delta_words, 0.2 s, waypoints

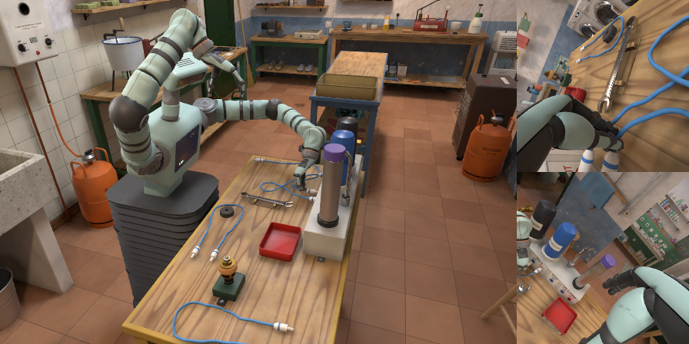R -100 317 1005, 0 100 0, 95 0 -30, 81, tips 13 -10 103, 18 89 104, 3 90 105. L 159 751 1156, 17 97 -18, 70 1 72, 0, tips 19 -31 107, 23 -46 107, 6 -38 105. Base. Camera 1662, -1 50 86, 100 2 0

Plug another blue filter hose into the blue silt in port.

R right 0 tipaway 0 L right 10 near 3t494483496i496510497m499503498 B500500500
